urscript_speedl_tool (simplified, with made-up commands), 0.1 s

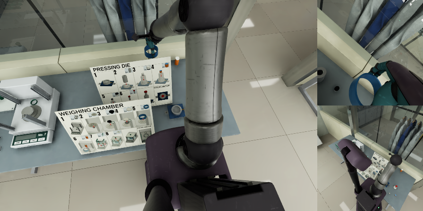R -42 613 641, 0 100 -1, -26 1 96, 73, tips 15 2 124, 23 90 125, 6 90 125, -10 42 56, -22 42 51. Base. Camera 846, 0 91 42, 100 0 0

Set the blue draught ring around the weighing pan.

speedl(in_tool([0.082, -0.022, -0.051, -0.01, 0.02, 0.72]), a=5)
rq_move(100)
set_thumb([0.000, 0.000, 0.000])
set_index([0.000, 0.000, 0.000])
set_middle([0.000, 0.000, 0.000])
set_ring([0.000, 0.000, 0.000])
set_little([0.000, 0.000, 0.000])
set_base([0.000, 0.000, 0.00])
